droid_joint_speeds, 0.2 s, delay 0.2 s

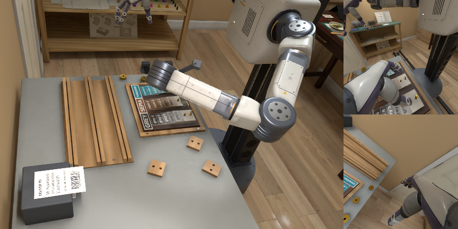R joints 92 41 -79 120 -118 92 -105, 520 -115 192, 0 0 -100, 100 0 0, 96, tips 15 -12 123, 21 106 124, 4 106 125, -13 107 122, -28 104 102. L joints 64 51 -65 94 123 -95 -45, 412 195 85, -52 3 -86, 14 99 -4, 81, tips 15 1 124, 23 -96 126, 6 -94 125, -10 -40 66, -22 -39 60. Torso joints 638. Camera 799 936 731, -33 -67 -67, -94 29 17

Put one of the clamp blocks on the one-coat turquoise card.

[0.00, 0.00, 0.00, 0.00, 0.00, 0.00, 0.00, 0.00, 0.000, 0.000, 0.000, 0.000, 0.000, 0.000, 0.000, 0.000, 0.000, 0.000, 0.000, 0.000, 0.000, 0.000, 0.000, -0.28, 0.57, 0.25, 0.19, -0.20, -0.10, -1.49, 0.32, 0.000, 0.003, -0.001, 0.000, 0.000, 0.000, 0.000, 0.009, 0.000, 0.000, 0.000, 0.000, 0.000, 0.000, 0.000, 0.000]
